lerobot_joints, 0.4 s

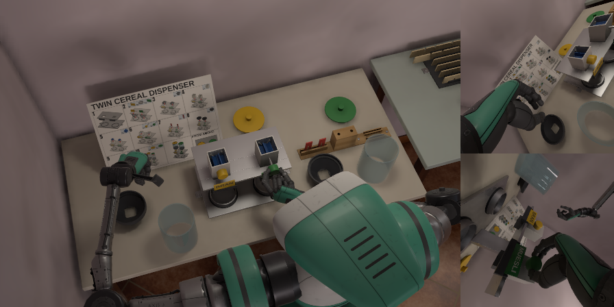R joints 36 50 -85 120 -76 -42 34, 436 -24 943, 100 0 -1, 0 99 14, 25, tips 15 26 124, 24 66 126, 6 67 125, -10 43 56, -22 41 51. L joints 39 88 -28 109 94 -61 -6, 468 374 1066, 0 1 -100, -91 42 0, 11, tips 15 -34 124, 24 -60 126, 6 -60 125, -10 -40 66, -21 -39 59. Torso joints 301. Base. Camera -319 304 2464, 49 -12 -86, -27 -96 -2
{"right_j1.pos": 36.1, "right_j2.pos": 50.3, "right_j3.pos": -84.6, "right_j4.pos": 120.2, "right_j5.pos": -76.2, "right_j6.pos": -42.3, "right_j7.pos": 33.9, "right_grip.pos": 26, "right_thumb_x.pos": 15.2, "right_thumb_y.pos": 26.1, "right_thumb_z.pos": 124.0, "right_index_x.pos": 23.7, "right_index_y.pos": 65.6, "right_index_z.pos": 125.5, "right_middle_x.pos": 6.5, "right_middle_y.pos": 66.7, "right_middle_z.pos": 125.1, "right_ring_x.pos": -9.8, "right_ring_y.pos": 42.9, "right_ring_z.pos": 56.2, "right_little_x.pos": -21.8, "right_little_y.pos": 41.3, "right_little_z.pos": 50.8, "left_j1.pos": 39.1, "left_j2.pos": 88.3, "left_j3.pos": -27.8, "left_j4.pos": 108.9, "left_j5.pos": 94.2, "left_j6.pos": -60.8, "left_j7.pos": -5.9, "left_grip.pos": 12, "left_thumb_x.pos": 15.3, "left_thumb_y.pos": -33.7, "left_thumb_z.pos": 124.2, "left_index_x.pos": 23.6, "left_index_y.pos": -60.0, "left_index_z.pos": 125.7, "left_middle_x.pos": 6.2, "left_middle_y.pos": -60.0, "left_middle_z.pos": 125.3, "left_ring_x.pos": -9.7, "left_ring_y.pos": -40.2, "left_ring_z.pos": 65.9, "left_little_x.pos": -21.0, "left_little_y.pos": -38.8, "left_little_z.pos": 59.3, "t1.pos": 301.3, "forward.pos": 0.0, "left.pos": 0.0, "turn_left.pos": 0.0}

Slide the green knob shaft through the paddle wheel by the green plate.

{"right_j1.pos": 36.8, "right_j2.pos": 49.6, "right_j3.pos": -83.8, "right_j4.pos": 118.8, "right_j5.pos": -75.6, "right_j6.pos": -41.2, "right_j7.pos": 34.6, "right_grip.pos": 11, "right_thumb_x.pos": 18.1, "right_thumb_y.pos": 52.8, "right_thumb_z.pos": 115.1, "right_index_x.pos": 21.4, "right_index_y.pos": 50.5, "right_index_z.pos": 120.5, "right_middle_x.pos": 6.1, "right_middle_y.pos": 54.9, "right_middle_z.pos": 120.8, "right_ring_x.pos": -9.9, "right_ring_y.pos": 42.3, "right_ring_z.pos": 55.8, "right_little_x.pos": -21.5, "right_little_y.pos": 41.4, "right_little_z.pos": 50.7, "left_j1.pos": 39.1, "left_j2.pos": 88.3, "left_j3.pos": -27.8, "left_j4.pos": 108.9, "left_j5.pos": 94.2, "left_j6.pos": -60.8, "left_j7.pos": -5.9, "left_grip.pos": 13, "left_thumb_x.pos": 15.3, "left_thumb_y.pos": -34.0, "left_thumb_z.pos": 124.3, "left_index_x.pos": 23.6, "left_index_y.pos": -60.0, "left_index_z.pos": 125.7, "left_middle_x.pos": 6.3, "left_middle_y.pos": -59.8, "left_middle_z.pos": 125.3, "left_ring_x.pos": -9.8, "left_ring_y.pos": -40.1, "left_ring_z.pos": 65.8, "left_little_x.pos": -20.8, "left_little_y.pos": -38.8, "left_little_z.pos": 59.5, "t1.pos": 301.3, "forward.pos": 0.0, "left.pos": 0.0, "turn_left.pos": 0.0}
